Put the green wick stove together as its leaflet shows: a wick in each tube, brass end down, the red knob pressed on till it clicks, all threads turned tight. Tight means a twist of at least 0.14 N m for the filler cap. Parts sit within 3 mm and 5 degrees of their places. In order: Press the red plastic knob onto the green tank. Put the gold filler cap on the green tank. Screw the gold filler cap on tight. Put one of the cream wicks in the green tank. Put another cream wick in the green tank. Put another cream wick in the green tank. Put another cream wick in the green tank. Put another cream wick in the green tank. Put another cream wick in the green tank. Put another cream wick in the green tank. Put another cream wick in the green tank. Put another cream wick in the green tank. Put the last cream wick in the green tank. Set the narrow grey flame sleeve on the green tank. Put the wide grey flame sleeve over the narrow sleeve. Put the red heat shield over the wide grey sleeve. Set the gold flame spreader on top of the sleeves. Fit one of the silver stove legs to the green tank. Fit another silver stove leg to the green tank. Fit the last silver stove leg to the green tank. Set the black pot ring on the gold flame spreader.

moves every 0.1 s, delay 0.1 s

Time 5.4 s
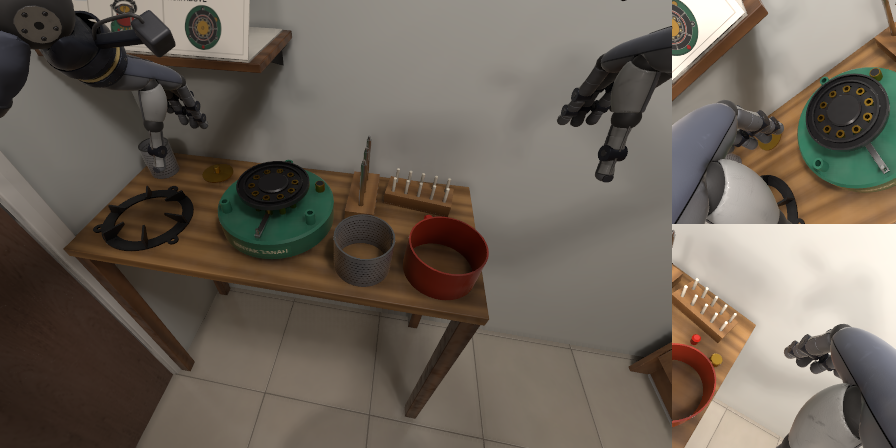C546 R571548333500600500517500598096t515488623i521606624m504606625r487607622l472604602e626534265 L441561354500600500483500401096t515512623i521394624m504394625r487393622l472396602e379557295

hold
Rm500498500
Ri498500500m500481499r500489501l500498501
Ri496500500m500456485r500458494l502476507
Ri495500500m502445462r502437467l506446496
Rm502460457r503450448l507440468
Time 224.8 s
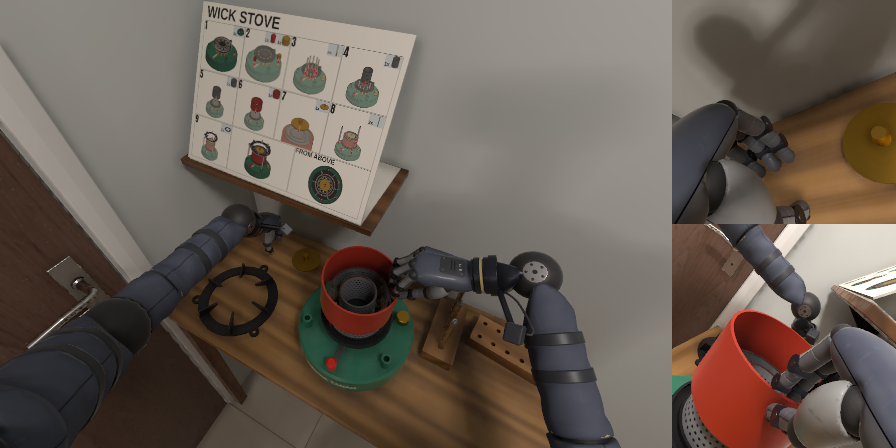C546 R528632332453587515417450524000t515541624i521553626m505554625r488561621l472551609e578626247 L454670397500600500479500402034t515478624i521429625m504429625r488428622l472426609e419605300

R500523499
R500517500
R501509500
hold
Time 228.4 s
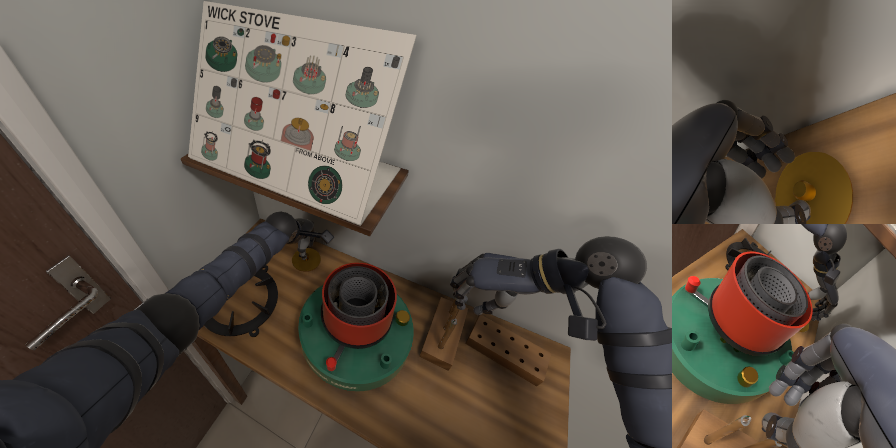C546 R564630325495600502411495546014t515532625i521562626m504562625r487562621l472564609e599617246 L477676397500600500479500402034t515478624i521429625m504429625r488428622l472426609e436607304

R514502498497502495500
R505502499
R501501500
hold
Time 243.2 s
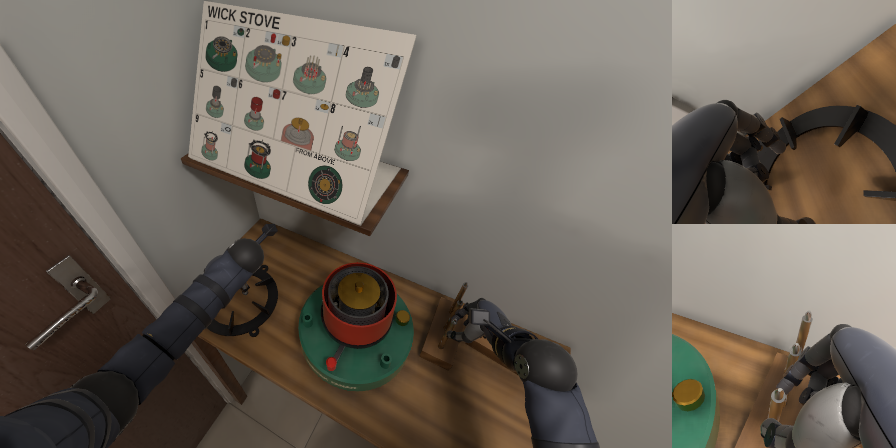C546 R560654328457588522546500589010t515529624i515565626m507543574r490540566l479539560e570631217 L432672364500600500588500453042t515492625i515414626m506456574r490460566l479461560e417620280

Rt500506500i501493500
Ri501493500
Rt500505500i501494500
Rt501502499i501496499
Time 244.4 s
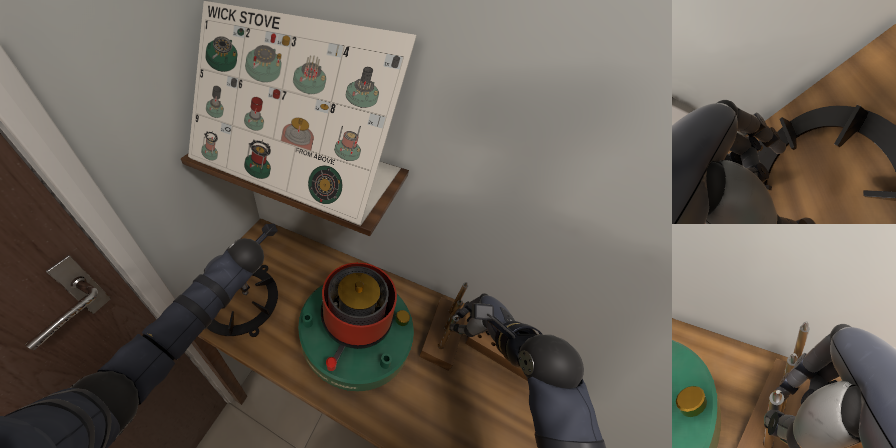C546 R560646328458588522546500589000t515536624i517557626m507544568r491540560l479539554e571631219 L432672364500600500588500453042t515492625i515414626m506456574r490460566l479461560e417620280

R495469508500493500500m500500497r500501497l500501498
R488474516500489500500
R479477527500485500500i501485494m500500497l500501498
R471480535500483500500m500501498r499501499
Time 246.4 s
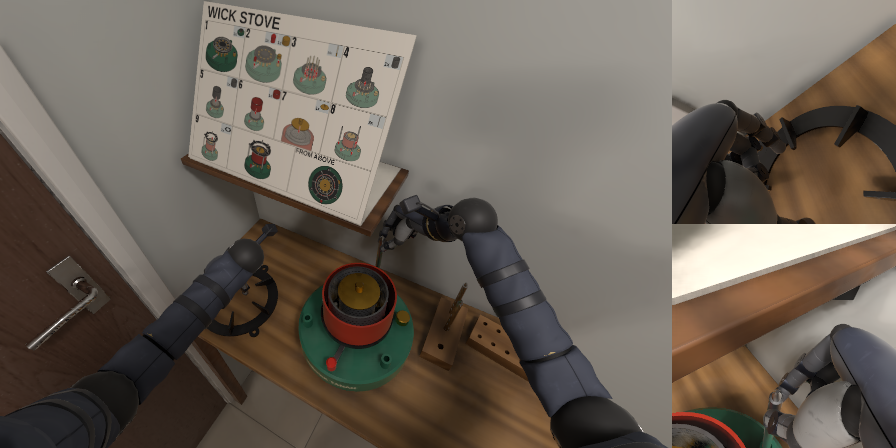C546 R524630364452588495491501600001t515536624i516557625m507546563r490543556l478542551e579614272 L432672364500600500588500453042t515492625i515414626m506456574r490460566l479461560e417620280

R501502499
R501503500
R500505500
R500507500
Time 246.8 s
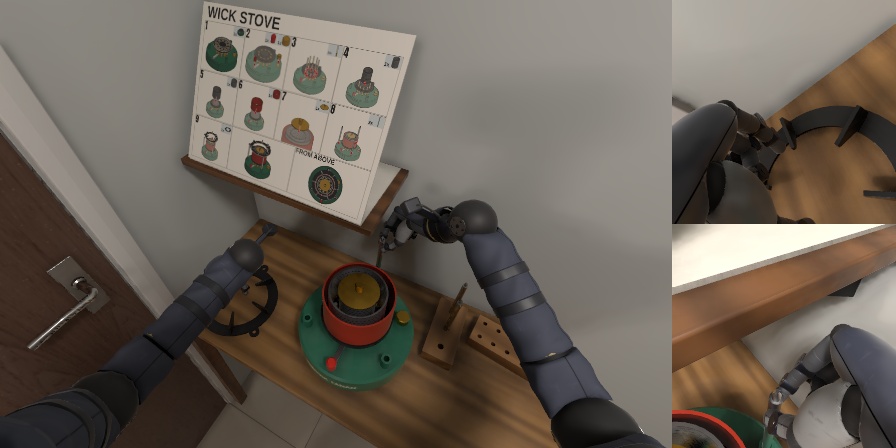C546 R524631364452588495491500600001t515536624i516557625m507546563r490543556l478542551e579614271 L432672364500600500588500453042t515492625i515414626m506456574r490460566l479461560e417620280

R500507500
hold
hold
hold
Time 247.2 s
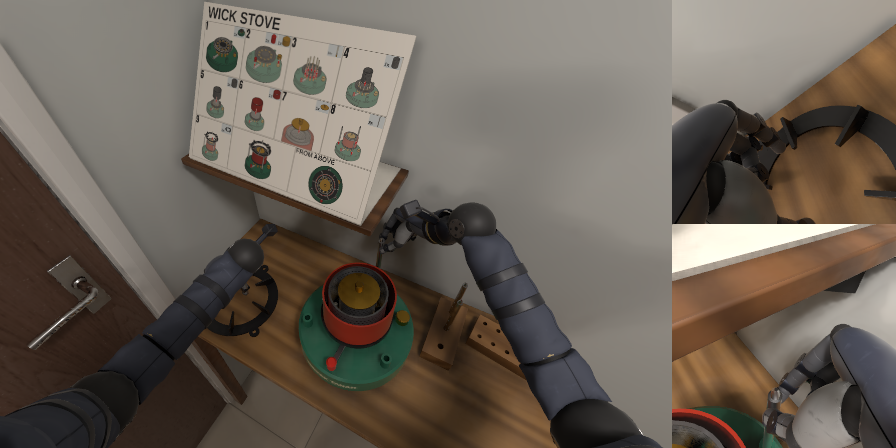C546 R524632364452588496491500600000t517536624i516557625m507546563r490543556l478542551e579615271 L432672365500600500588500453042t515492625i515414626m506456574r490460566l479461560e417620280

R500498499
R500493499
R500493501t500512496i502488496
R500497501t499507498i501492498
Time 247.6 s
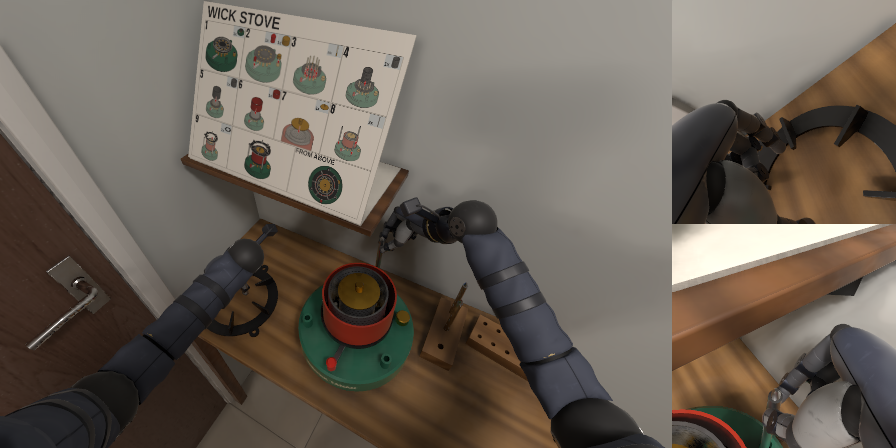C546 R524630364452588495491501600000t516536624i516557625m507546563r490543556l478542551e579614271 L432672364500600500588500453042t515492625i515414626m506456574r490460566l479461560e417620280

R500501500t499506498i501493498m500499501r500500501l500500501
R500503500
R500506500m500499502r500499501
R500509500r500499501l501499501
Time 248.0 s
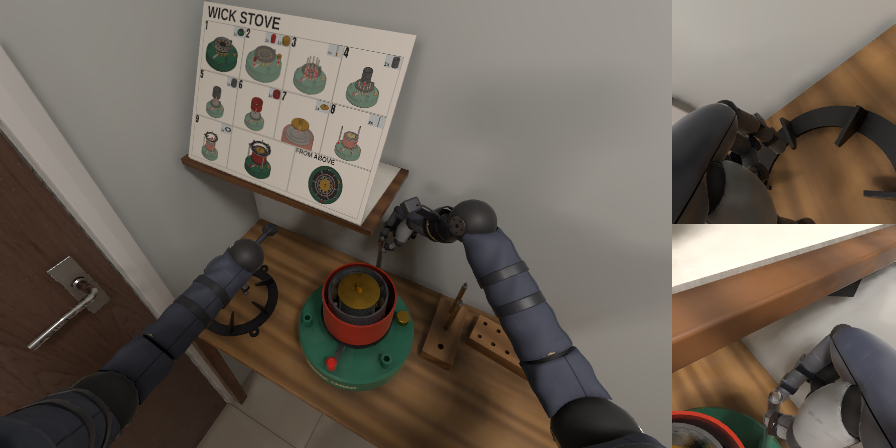C546 R524632364452588495491501600001t515535624i516557626m507545564r490543557l478542552e579614271 L432672364500600500588500453042t515492625i515414626m506456574r490460566l479461560e417620280

hold
R500502500
hold
hold
R501505499
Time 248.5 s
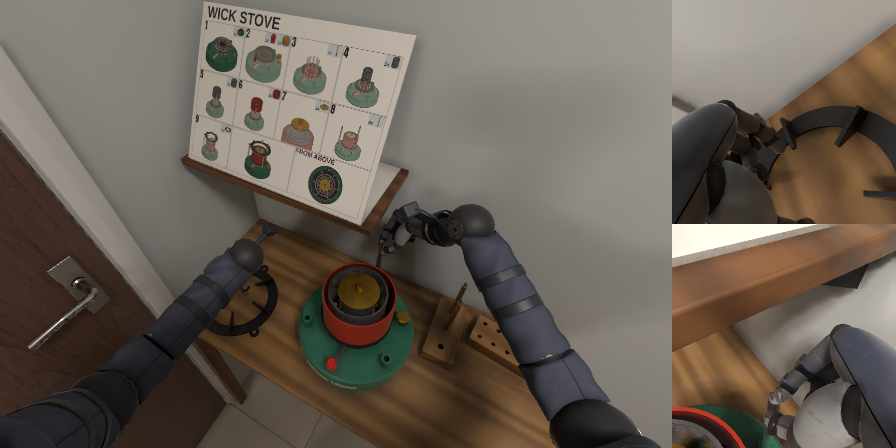C546 R524633364452588495491501600001t515535624i516557626m507544565r490542558l478541552e579615271 L432672364500600500588500453042t515492625i515414626m506456574r490460566l479461560e417620280

R502510498
R502514498
R501514500
R500510500
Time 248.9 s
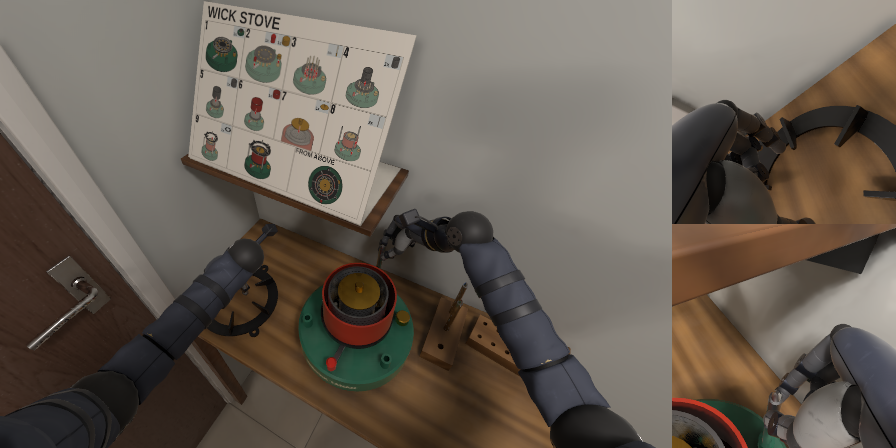C546 R525639364452588495491501600001t515535624i516557626m507544565r490542558l478541552e578616269 L432672364500600500588500453042t515492625i515414626m506456574r490460566l479461560e417620280

hold
Rt501507498i501492497
Rt501508498i501491497
Rt501507498i501493498m500500499
Rt500502499i500498499m500500499
Rt500499500i500501500m500500501
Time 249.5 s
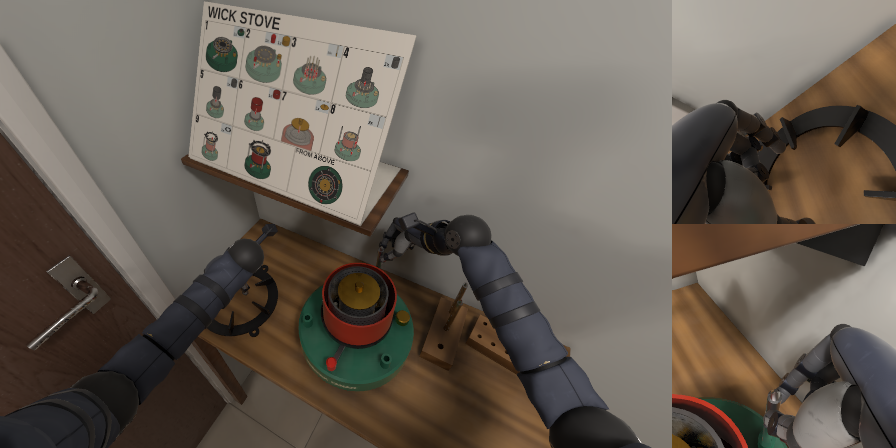C546 R525639364452588496491500600001t515535624i516557626m507544564r490542558l478541552e578616269 L432672365500600500588500453042t515492625i515414626m506456574r490460566l479461560e417620280

Rt500498500i500502500m500500501
Rt500497500i500504500
Rt500496500i500505500
Rt500494500i499508500m500500502r500498503l500499503
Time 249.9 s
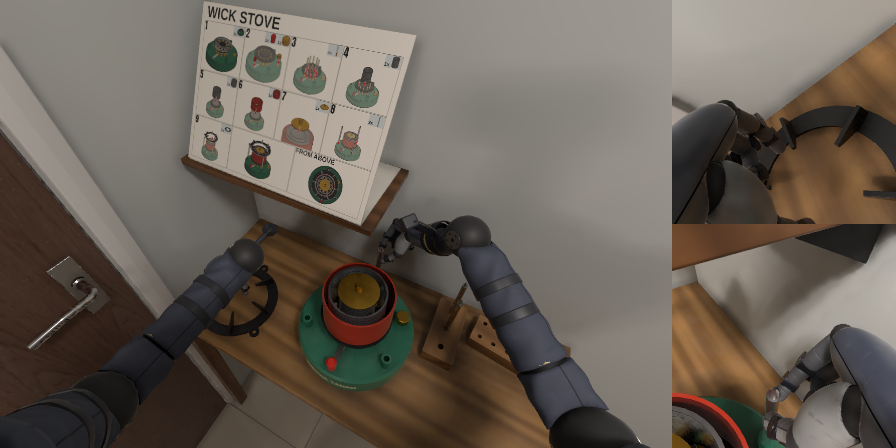C546 R525640364452588495491501600005t515532624i516561625m507544565r490542558l478541552e578616269 L432672364500600500588500453042t515492625i515414626m506456574r490460566l479461560e417620280

Rt500496500r500497504l500499504
Ri499503500m500498505r500499506l500499503
Rm500498505l500500502
R500499500r500501503l500500502
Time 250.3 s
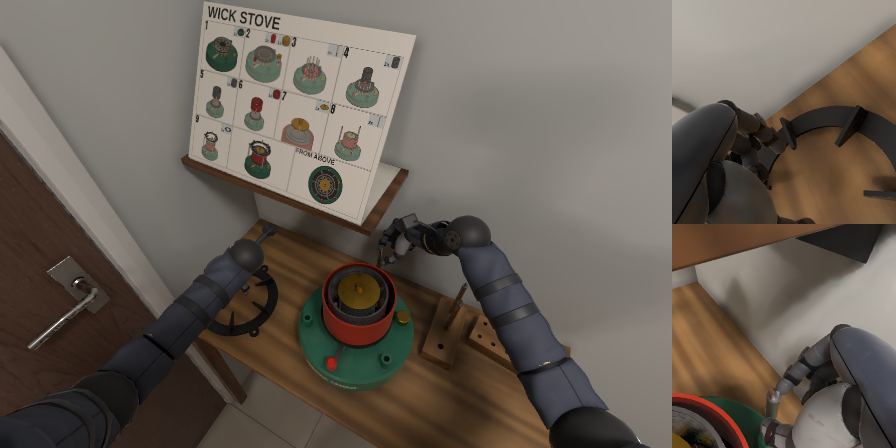C546 R525640364452588495491501600011t515528624i515566626m507542571r490540564l478540556e578616269 L432672364500600500588500453042t515492625i515414626m506456574r490460566l479461560e417620280

R500494500r500500502
R500487500m499500502r500500502l500500502
R501478500501501500500
R503473498500503500500m500501502l501500501
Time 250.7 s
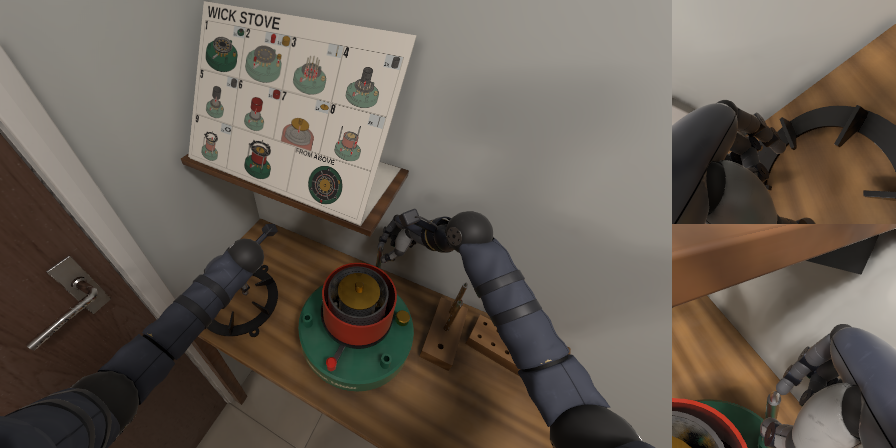C546 R525635364452588496492500600011t515528624i515566626m506542573r490540566l478540559e579615270 L432672364500600500588500453042t515492625i515414626m506456574r490460566l479461560e417620280

R511477493500506500500
R520487487500509500500m500501501
R531499480500513500500l500499501
R538508475500516500500
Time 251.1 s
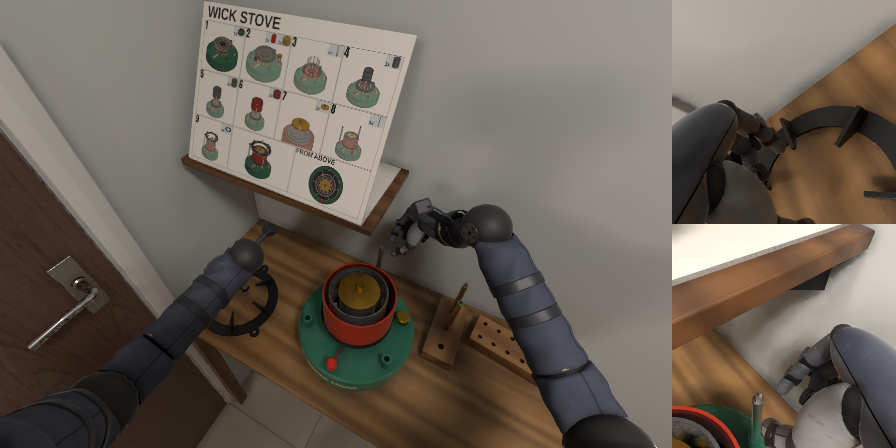C546 R535629358452588504508500600012t515528624i515566626m506543574r490540566l479539559e584617264 L432672364500600500588500453042t515492625i515414626m506456574r490460566l479461560e417620280

R541514473500517500500
R541517473500517500500
R541520473499517500500
R540521474499517500500
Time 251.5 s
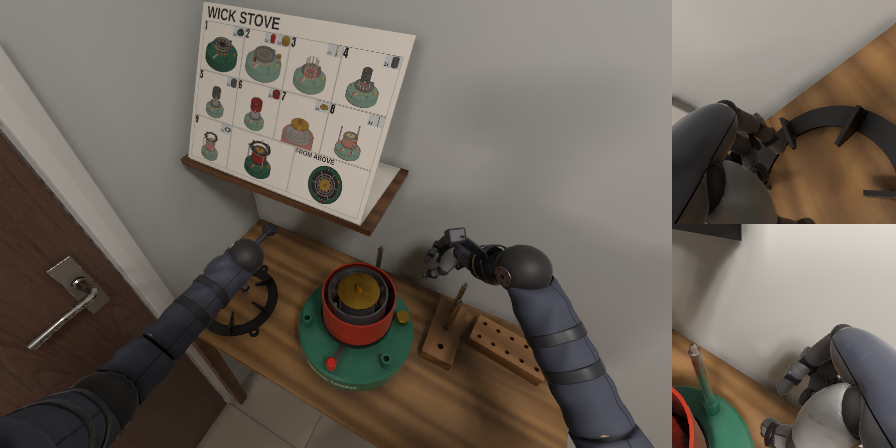C546 R551635348454588515530500595012t515528624i515566626m506543574r490540566l478539560e590622246 L432672365500600500588500453042t515492625i515414626m506456574r490460566l479461560e417620280

R537519476500516500500
R532518479500514500500
R522514485500510499500
R513510491500506499500
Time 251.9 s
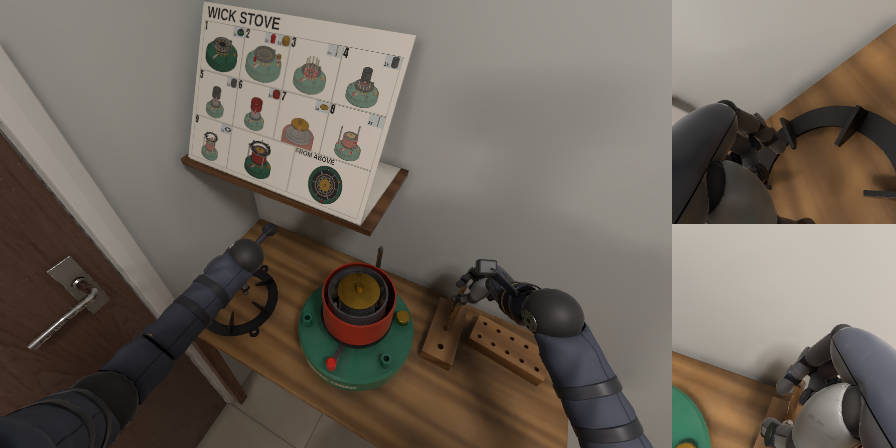C546 R565643339459588524550500587012t515528624i515566626m506543574r490540566l478539560e591624231 L432672365500600500588500453042t515492625i515414626m506456574r490460566l479461560e417620280

R505505496500503500500
hold
R500500500
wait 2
R500504500
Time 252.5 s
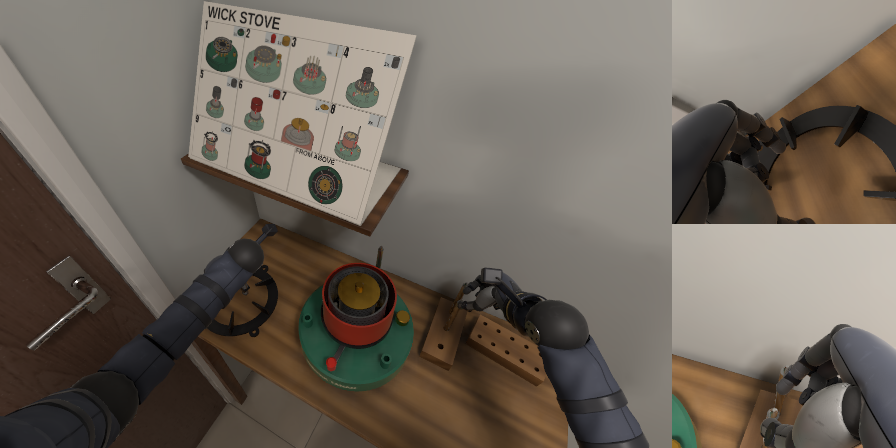C546 R566644339459588525551500586012t515528624i515566626m506543574r490540566l478539560e590625229 L432672364500600500588500453042t515492625i515414626m506456574r490460566l479461560e417620280

R499510500
R499517500
R500520500
R500517500
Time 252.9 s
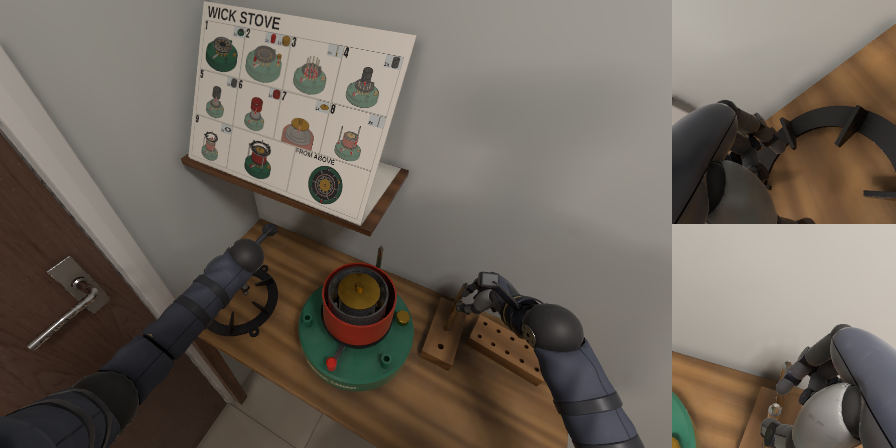C546 R566650339459588525551500586012t515528624i515566626m506543574r490540566l478539560e589625228 L432672364500600500588500453042t515492625i515414626m506456574r490460566l479461560e417620280

R500513500
R500507500
hold
hold
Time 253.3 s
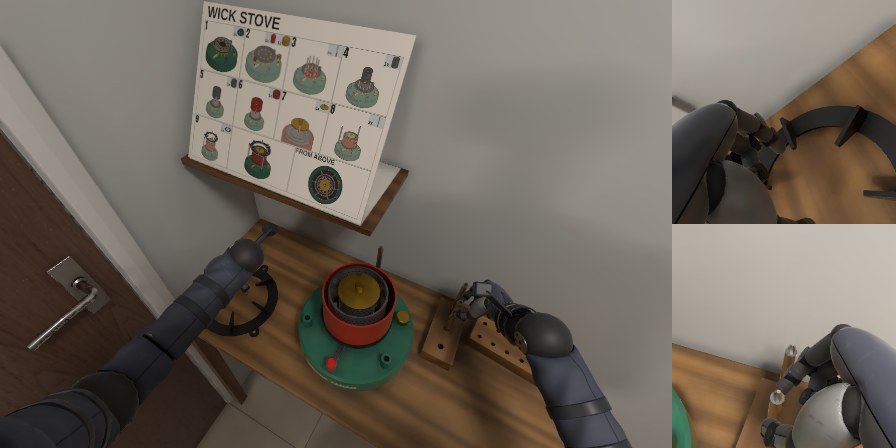C546 R566654339459588525551500586012t515528624i515566626m506543574r490540566l478539560e588626227 L432672364500600500588500453042t515492625i515414626m506456574r490460566l479461560e417620280

Rt500503501i500495500
hold
Rt500504500i501494500
Rt500506500i501494500
Rt500506500i501494500
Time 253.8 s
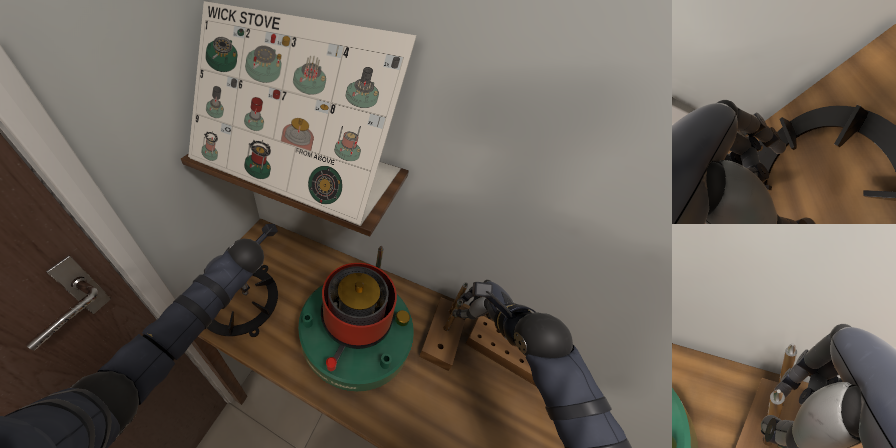C546 R566654339459588525551500586004t515532625i516560626m506543574r490540566l478539560e588626227 L432672364500600500588500453042t515492625i515414626m506456574r490460566l479461560e417620280

Rt500505500i500494500
Rt500503499i500496499
Rt500508497i501491497m500500499r500500498l500501498
Rt501514495i502487494m500500497r500500497l501500497
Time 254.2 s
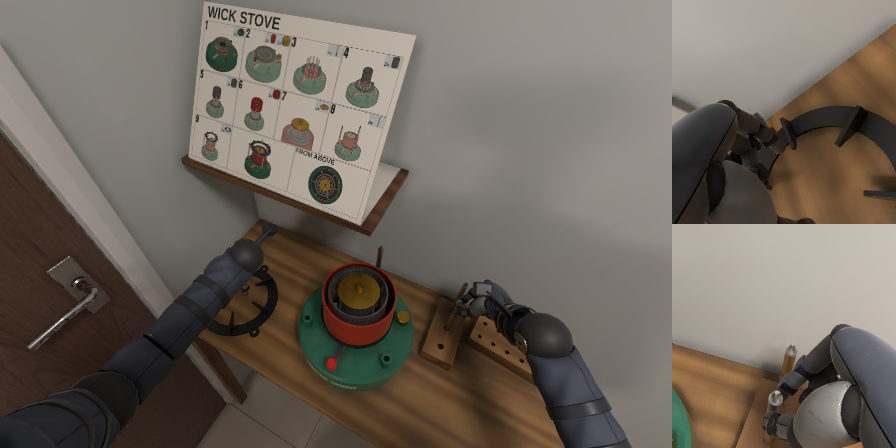C546 R566653339459588525551500586001t515534625i516557626m506543574r490540566l478539560e588626227 L432672365500600500588500453042t515492625i515414626m506456574r490460566l479461560e417620280

Rt502515494i503486494l501501497
R500499500t502516495i503485495m500500497r500500497l501501497
R500493500m500500497r500500497
R500484500i502485494m500500497r500500497l500500498
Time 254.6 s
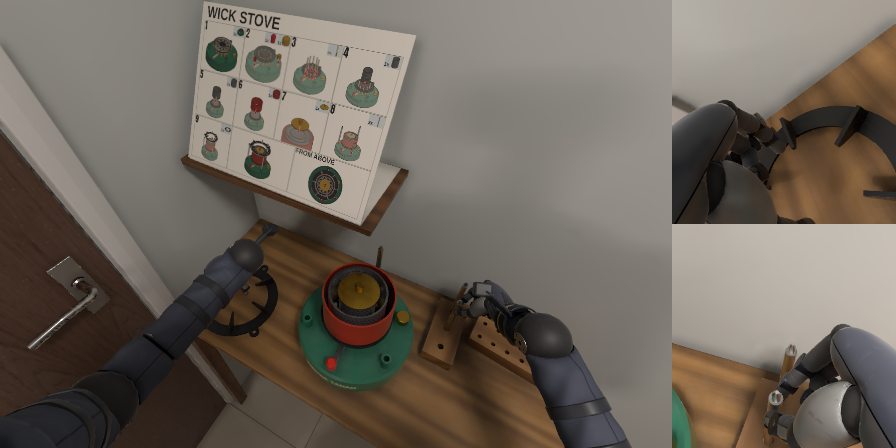C546 R566653339459588525551500586000t515536624i517557626m506543570r490540562l479540556e588626227 L432672364500600500588500453042t515492625i515414626m506456574r490460566l479461560e417620280

R500474500m500500497r500500497l500500498
R499468499
R495469495500497500500m500500497r500501497l500501498e511495506
R489475488499494500500e512494501
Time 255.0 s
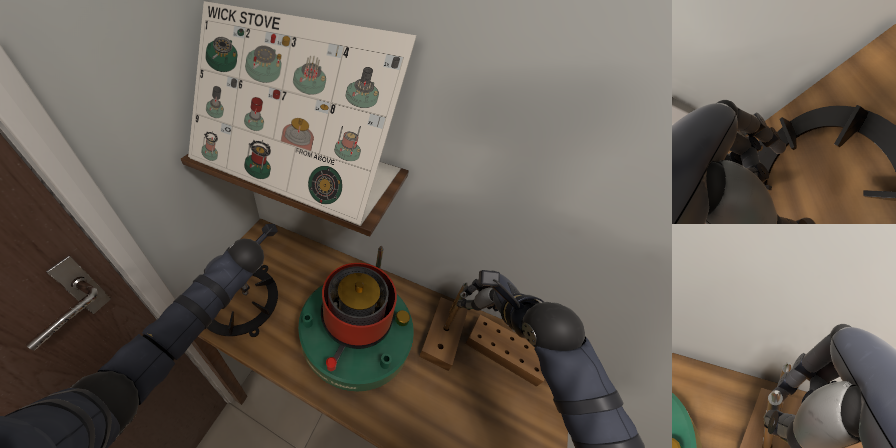C546 R565641338459588524550500587000t515536624i517556626m506543566r490541559l479540553e591624230 L432672364500600500588500453042t515492625i515414626m506456574r490460566l479461560e417620280

R478480479499490500500m500500497l500501498e509496494
R467483471500487500500t503515495m500501498r499501499e506497490
R459486469500486500500
R456486471500486500500
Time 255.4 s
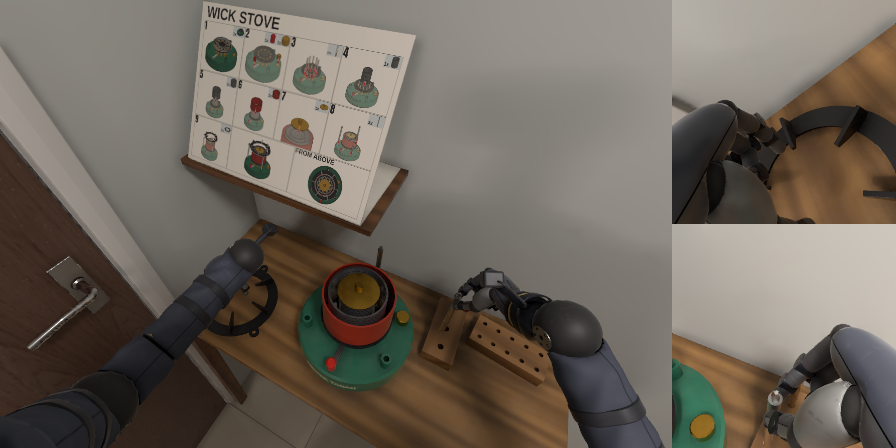C546 R554634328456588518537500593000t515536624i517556626m506544564r490542557l478541551e594623227 L432672364500600500588500453042t515492625i515414626m506456574r490460566l479461560e417620280

R453487474500486501500m500501499r500501499
R451487478500486501500
R450487483499486500500
R448486487499487500500
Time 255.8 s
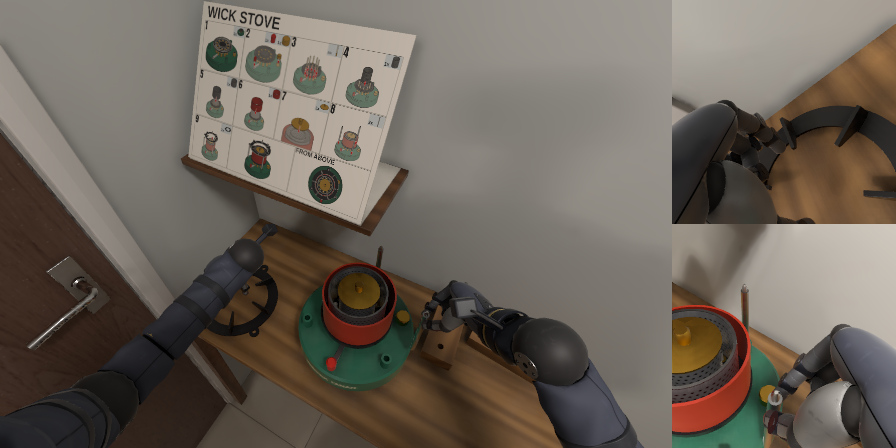C546 R534628318453588509518500598000t515535624i517556626m506545563r490542556l478541551e589625230 L432672365500600500588500453042t515492625i515414626m506456574r490460566l479461560e417620280

R446487492500487500500
R446488498500487500500
R447489506500488501500
R447491513500488501500e475496544
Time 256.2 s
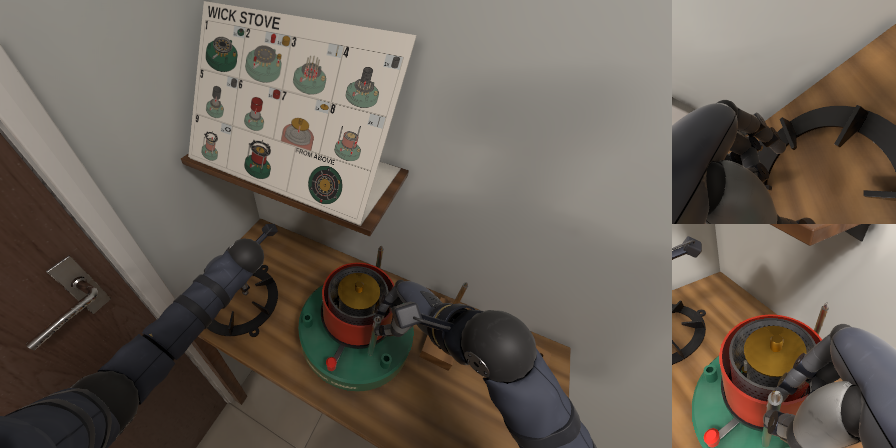C546 R512623315453588500499500600000t515535624i517556626m506545563r490542556l478541551e577628243 L432672365500600500588500453042t515492625i515414626m506456574r490460566l479461560e417620280

R449494522500488500500e489485554
R454498530500489500500e500476559
R462504539500490501500e498474553
R470510543500490501500e490480540
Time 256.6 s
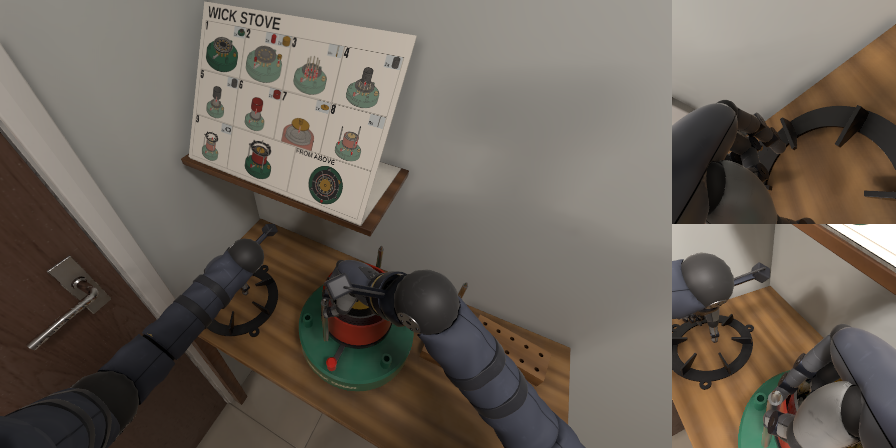C546 R490622324454588491482500598000t515535624i517556626m506545563r490542556l478541551e574619266 L432672364500600500588500453042t515492625i515414626m506456574r490460566l479461560e417620280

R480513538500492501500
R489514529500494501500
R496514517
R500512507501499501500
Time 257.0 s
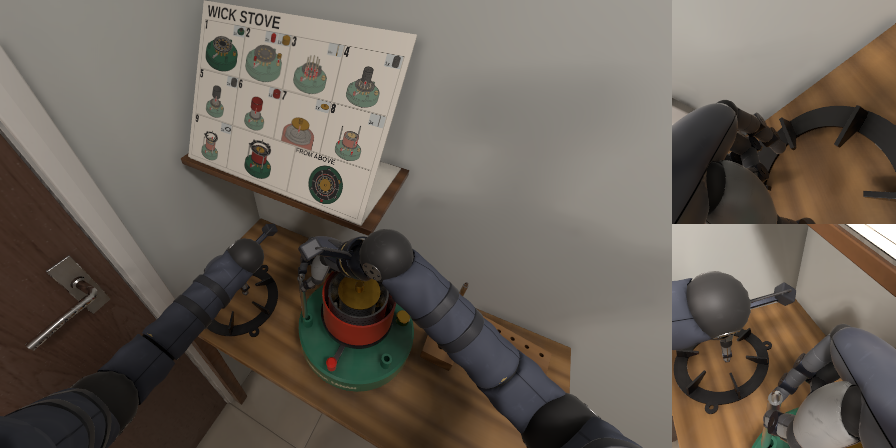C546 R483627338455588485471501596000t515535624i517556626m506545563r490542556l478541551e569615274 L432672364500600500588500453042t515492625i515414626m506456574r490460566l479461560e418620280

R502508501
hold
hold
Rt504515495
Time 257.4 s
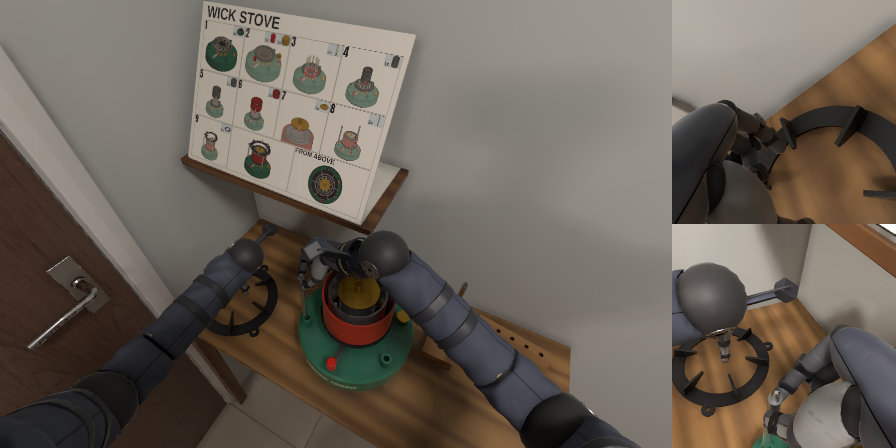C546 R482630339454588486470500595000t515535624i517556626m506545563r490542556l478541551e569616273 L432672364500600500588500453042t515492625i515414626m506456574r490460566l479461560e417620280

hold
R502501498
R504501496
R503501496
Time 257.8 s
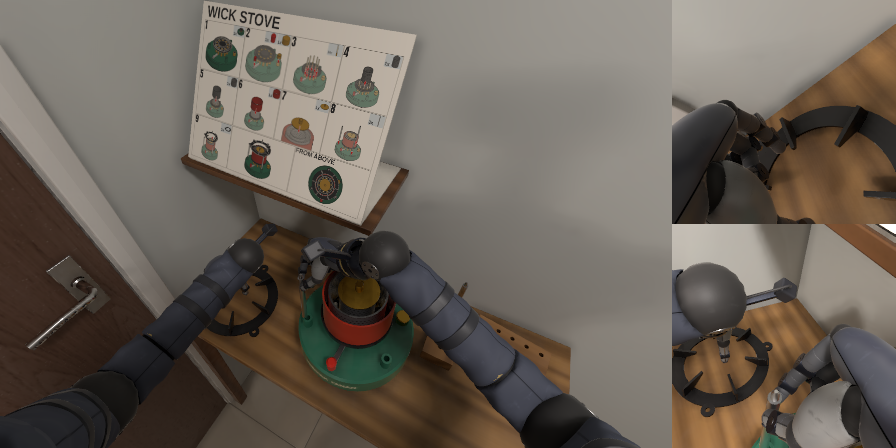C546 R483630339454588486471500596001t517535625i517556625m506545563r490542556l478541551e570616272 L432672364500600500588500453042t515492625i515414626m506456574r490460566l479461560e417620280

hold
hold
hold
R501500501
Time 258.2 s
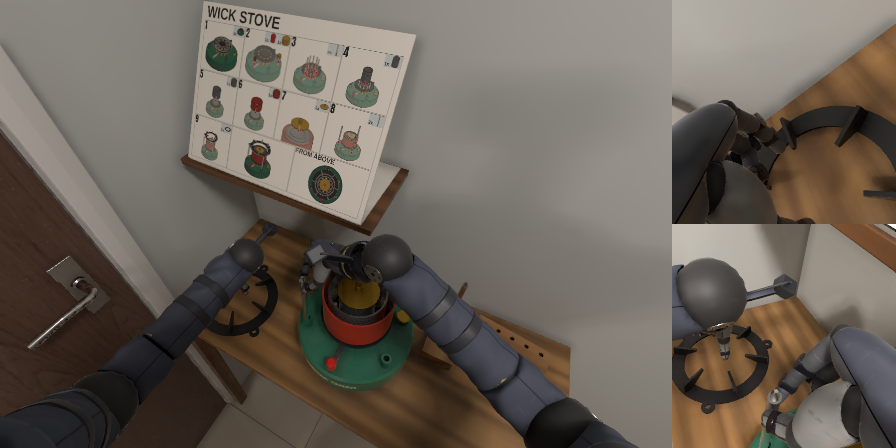C546 R484630338454588486471500596001t517535625i517556625m506545563r490542556l478541551e570616272 L432672364500600500588500453042t515492625i515414626m506456574r490460566l479461560e417620280

hold
R501499502
R501500503
R501500503
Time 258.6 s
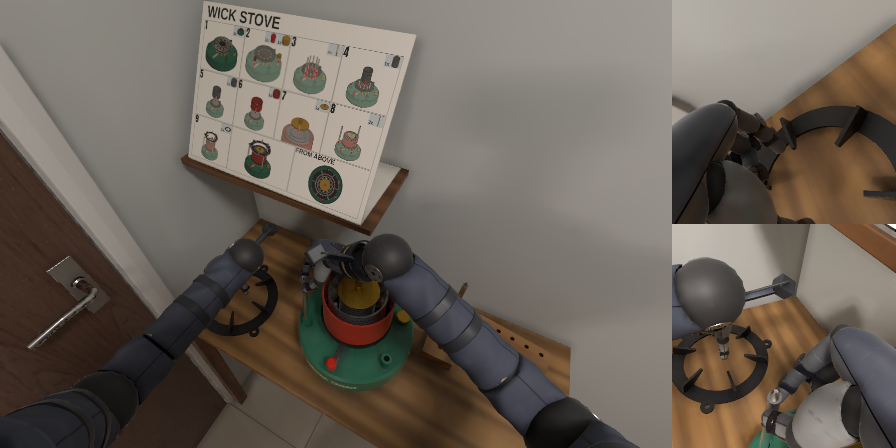C546 R484630339454588486471500596001t517535625i517556625m506545563r490542556l478541551e570616272 L432672364500600500588500453042t515492625i515414626m506456574r490460566l479461560e417620280

Rt501515495
R500499501
hold
hold
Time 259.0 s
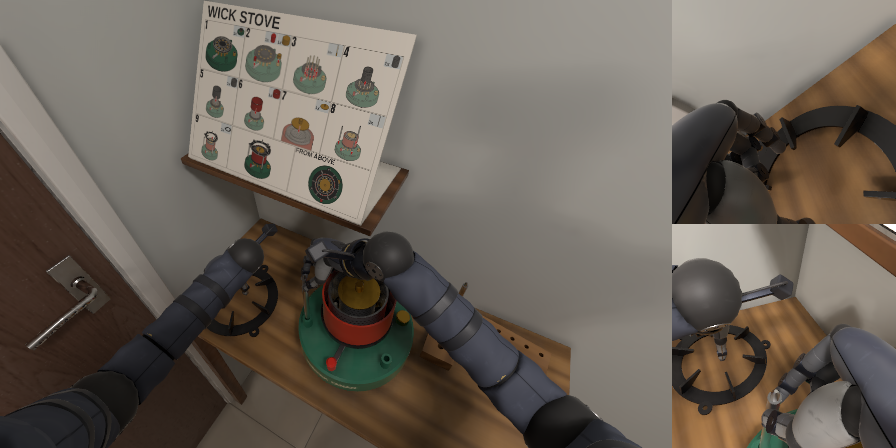C546 R484630340454588486471500596000t517535625i517556625m506545563r490542556l478541551e570616273 L432672364500600500588500453042t515492625i515414626m506456574r490460566l479461560e417620280

hold
R500500499
R500501499
R500501498
R500501498
hold
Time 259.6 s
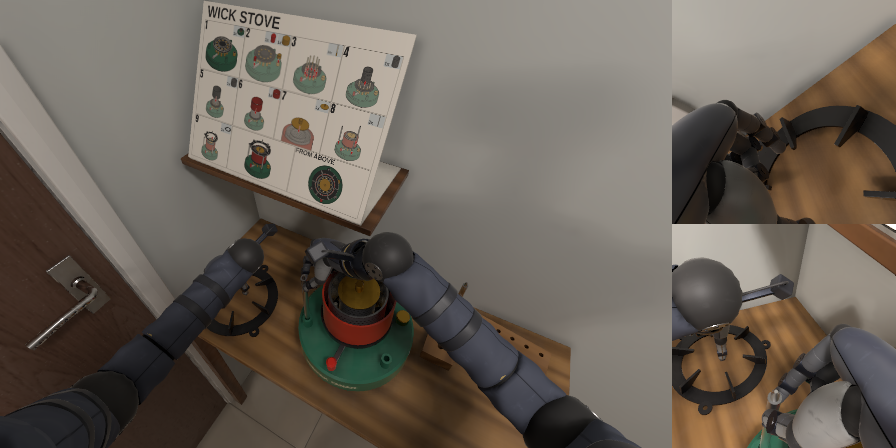C546 R484631339454588486471500596000t517535625i517556625m506545563r490542556l478541551e570616272 L432672364500600500588500453042t515492625i515414626m506456574r490460566l479461560e417620280

hold
R500500500
hold
hold
R499498501
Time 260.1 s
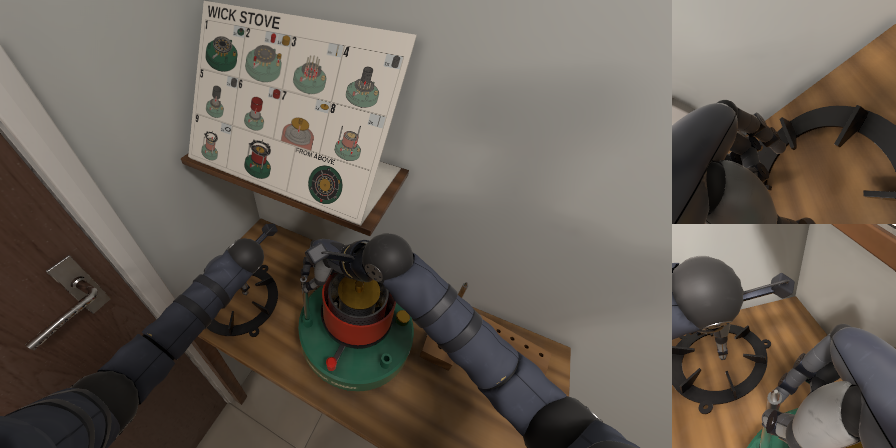C546 R484631339454588486471500596000t517535625i517556625m506545563r490542556l478541551e570616272 L432672364500600500588500453042t515492625i515414626m506456574r490460566l479461560e417620280

R499497501
R500497501
hold
hold
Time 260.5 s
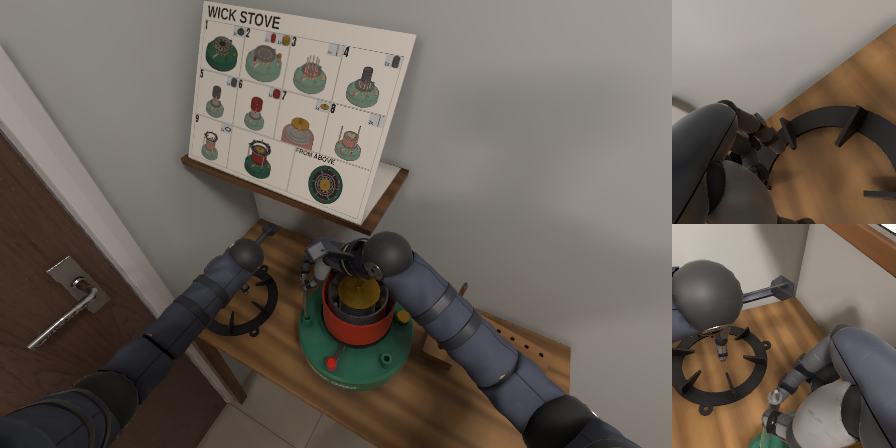C546 R484630340454588486471500596000t517535625i517556625m506545563r490542556l478541551e570616273 L432672364500600500588500453042t515492625i515414626m506456574r490460566l479461560e417620280

hold
R500500499
R500501498
R500502499
R500503499
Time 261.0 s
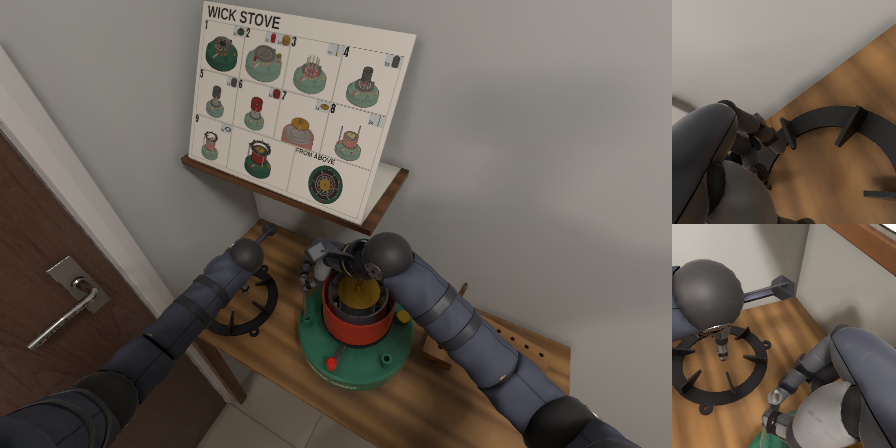C546 R484630339454588486471500596000t517535625i517556625m506545563r490542556l478541551e570616272 L432672364500600500588500453042t515492625i515414626m506456574r490460566l479461560e417620280

R500505500
R500507500
R500506500
hold
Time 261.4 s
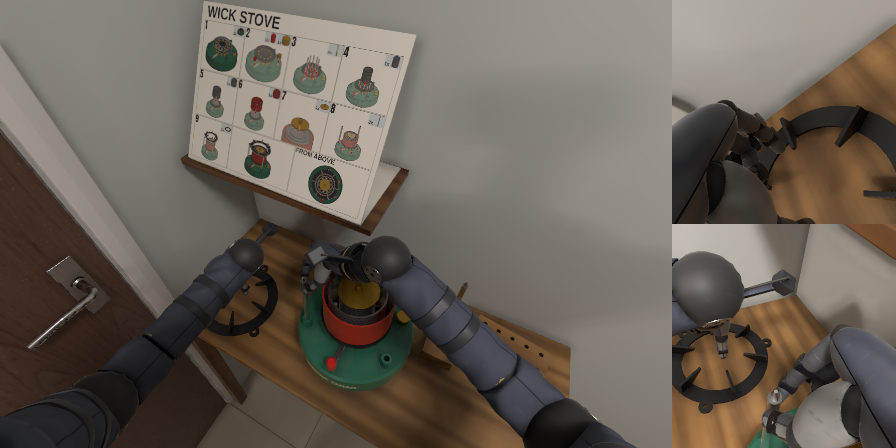C546 R484633339454588486470500596000t517535625i517556625m506545563r490542556l478541551e570617271 L432672364500600500588500453042t515492625i515414626m506456574r490460566l479461560e417620280

Rt500516495i501486495
hold
hold
R501503499
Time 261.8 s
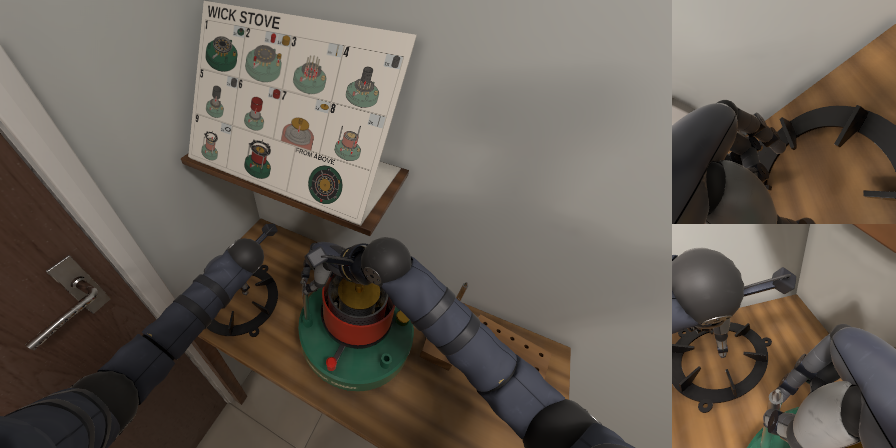C546 R484633339454588486471500596000t515536624i516557626m506545563r490542556l478541551e570617271 L432672364500600500588500453042t515492625i515414626m506456574r490460566l479461560e417620280

R500508499
R500513499
R500514499
R501510499
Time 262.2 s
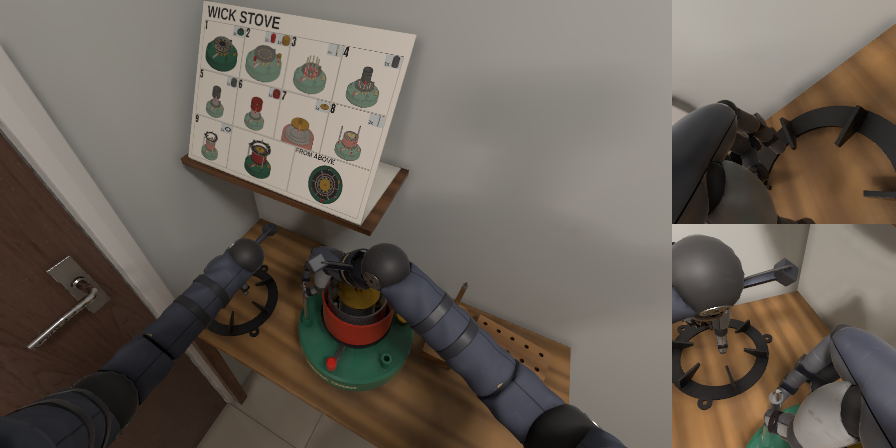C546 R484638339454588486470500596000t515536624i516557626m506545563r490542556l478541551e570618270 L432672364500600500588500453042t515492625i515414626m506456574r490460566l479461560e417620280

hold
hold
R500502500t501507498i501492498
Rt500499500i500499500
Rt500498500i500501500
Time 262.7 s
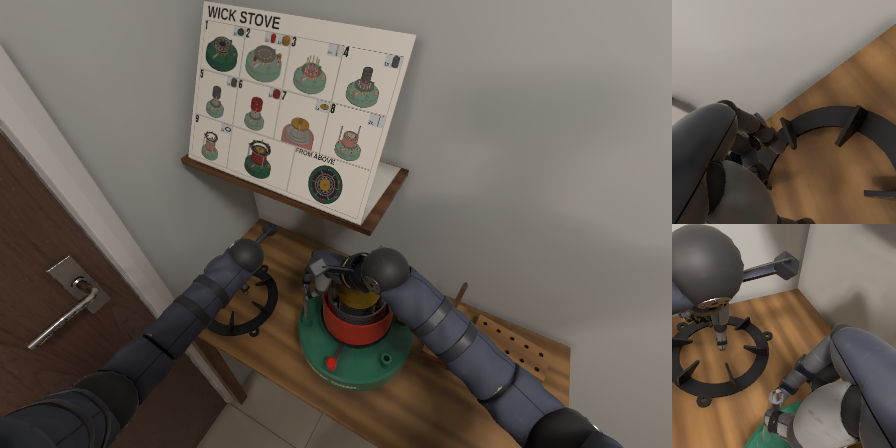C546 R484638339454588486471500596001t516536625i516558626m506545563r490542556l478541551e570618269 L432672365500600500588500453042t515492625i515414626m506456574r490460566l479461560e417620280

Rt500497500i500503500
Rt500497500i500504500
Rt500493500i499508500m500500502r500499502l500499502
Rm500497504r500497503l501497503
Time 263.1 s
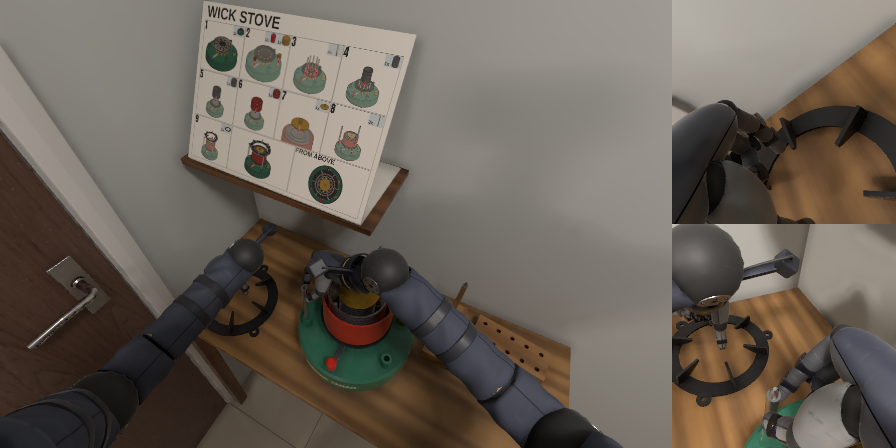C546 R484639339454588486471500596006t515532625i516561626m506545563r490542556l478541551e570618269 L432672364500600500588500453042t515492625i515414626m506456574r490460566l479461560e417620280

R500499500m500499505r500499506l500498505
Ri500501499m500499508r500499504
Rl500500502
Rm500500505r500500502l501500502
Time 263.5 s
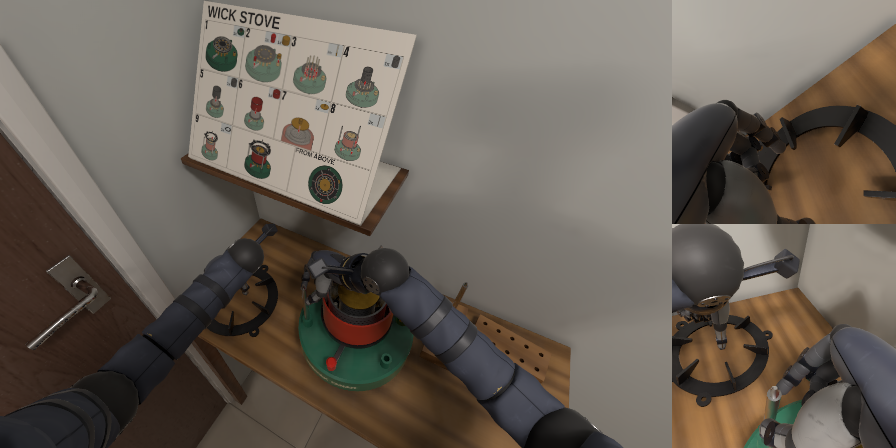C546 R484639339454588486471500596012t515527625i515566626m507543570r490540562l478539556e570618269 L432672364500600500588500453042t515492625i515414626m506456574r490460566l479461560e417620280

Rr500500502
R500496500m500500502r500500502
R500489500r500500502l500500502
R501481499r500500502
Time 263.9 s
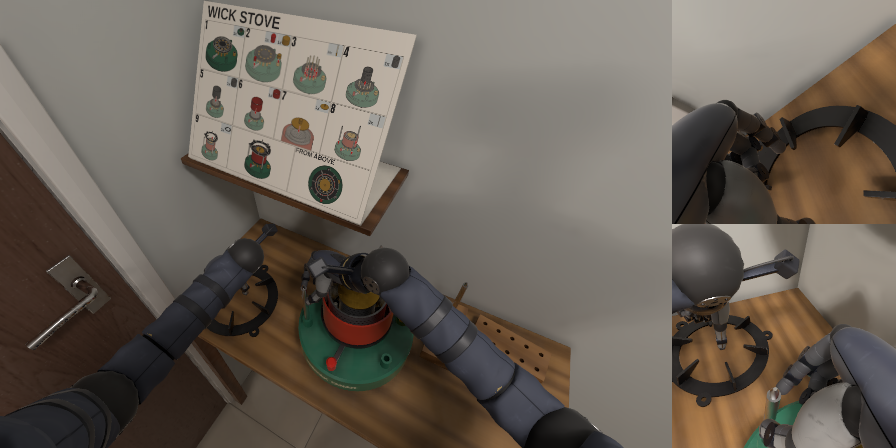C546 R484638339454588486471500596013t515527625i515566625m507543574r490540564l479539558e570618270 L432672364500600500588500453042t515492625i515414626m506456574r490460566l479461560e417620280

R502474498500499499500
R510475492501497498500
R523481483502495497500
R537491477503493495500
